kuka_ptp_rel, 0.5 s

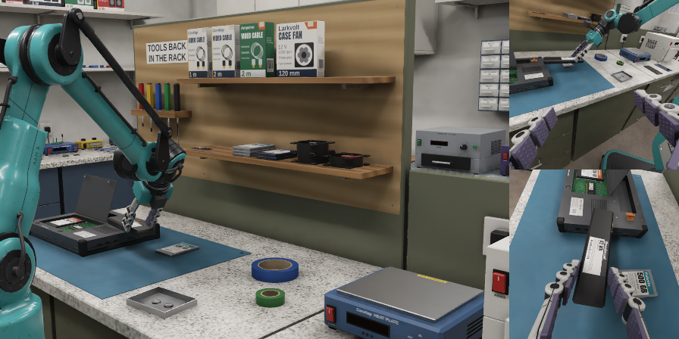R joints 25 25 131 38 71 113, 619 -289 105, 54 39 -75, 58 -81 0, 47. L joints 25 15 139 70 104 107, 441 111 200, 16 -93 -33, -89 -28 36, 116. Torso joints 93. Camera -830 -598 471, 99 1 -16, 1 -100 -1

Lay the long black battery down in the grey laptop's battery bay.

R: PTP_REL {A1 -5.91, A2 14.19, A3 -9.06, A4 -2.67, A5 -5.31, A6 7.39}
R: GRIP(37.4)
L: PTP_REL {A1 0.11, A2 -0.15, A3 -0.01, A4 0.02, A5 0.08, A6 -0.08}
